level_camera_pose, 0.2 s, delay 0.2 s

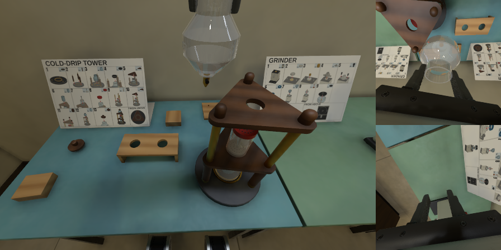R 482 148 319, 17 99 -1, 4 0 100, 38. L 40 21 283, 10 93 36, -96 0 26, 54. Base. Head 0 46. Camera 495, 0 72 69, 100 0 0
R621537330517599499504500600038 L510505321510593536404500526054 B500500500 E500500

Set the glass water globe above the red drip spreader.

L531503310530593522442500581049
